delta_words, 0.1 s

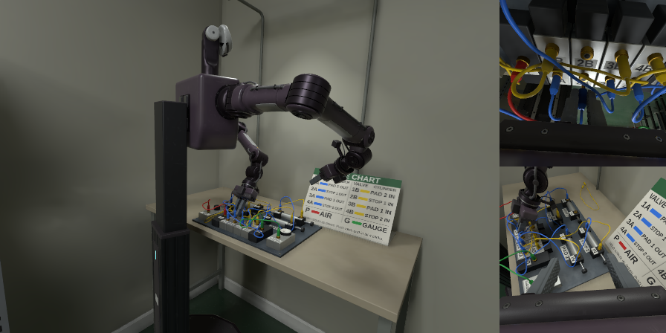R 291 210 989, -36 56 75, 87 -9 49, 70. L -45 398 1102, -37 81 -45, 78 0 -63, 12. Base. Camera 1339, 1 16 99, 100 -4 0

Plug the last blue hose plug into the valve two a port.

R right 0 tipaway 0 L right 1 down 6 away 1 close 11 B500500500
